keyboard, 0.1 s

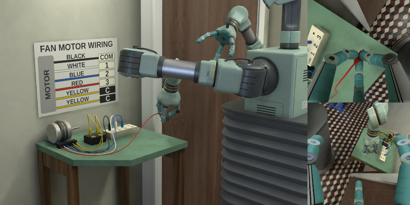R 249 180 1726, -51 63 -59, -73 5 68, 142, tips 0 -82 147, 71 41 147, -71 41 147. L 44 442 1677, -15 90 40, 97 5 25, 5, tips 0 10 143, 9 -4 144, -9 -5 144. Base. Camera 534, 0 22 98, 100 0 0

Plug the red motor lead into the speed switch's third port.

L> a7 r2 w5 e3 j2 z20
